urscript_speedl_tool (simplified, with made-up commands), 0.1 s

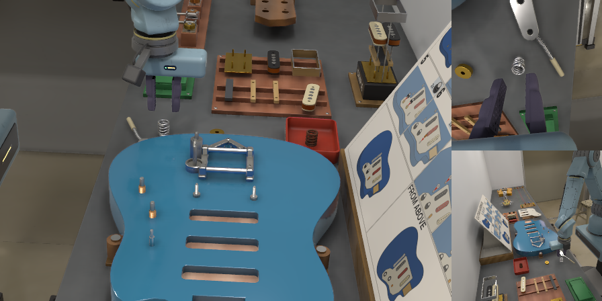R -90 530 1060, 0 100 0, -100 0 4, 26. Base. Camera 583, 2 50 87, 100 -4 0

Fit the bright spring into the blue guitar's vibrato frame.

speedl(in_tool([0.000, 0.000, 0.000, 0.00, 0.00, 0.00]), a=5)
rq_move(163)
set_base([0.000, 0.000, 0.00])
